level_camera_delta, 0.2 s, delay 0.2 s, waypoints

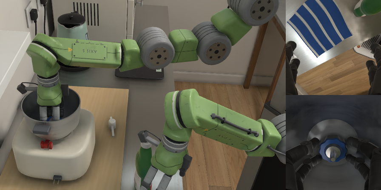R -233 758 820, 0 100 0, -8 0 100, 47, tips 18 -32 146, 18 32 146, -18 31 146, -18 -31 146. L 89 727 563, -9 100 -2, 56 7 82, 126, tips 18 74 147, 18 -74 147, -18 -74 147, -18 74 147. Base. Camera 925, 3 62 79, 100 -6 0

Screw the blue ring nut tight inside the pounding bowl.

R500501500500485500493t500504500i500496500m500496500r500505500 L499500500500500500500 B500500500
